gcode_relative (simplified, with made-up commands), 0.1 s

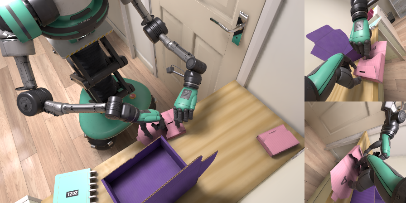R 593 -31 16, 48 -5 -87, 10 100 0, 28, tips 15 18 125, 15 78 125, 6 43 74, -10 41 66, -21 39 60. L 629 63 37, 30 -29 -91, -33 87 -38, 17, tips 15 -25 124, 14 -70 126, 6 -43 75, -9 -40 66, -22 -39 59. Base. Camera 909 -230 792, -47 30 -83, 64 77 -9

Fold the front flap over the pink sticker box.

T1 G91 G1 X0.0 Y0.0 Z0.0 A0.0 B0.0 C0.0 S31.6
T2 G91 G1 X1.1 Y0.3 Z-3.3 A0.4 B2.1 C1.5 S16.4
T2 M100 (index) 1.0 0.4 -0.1
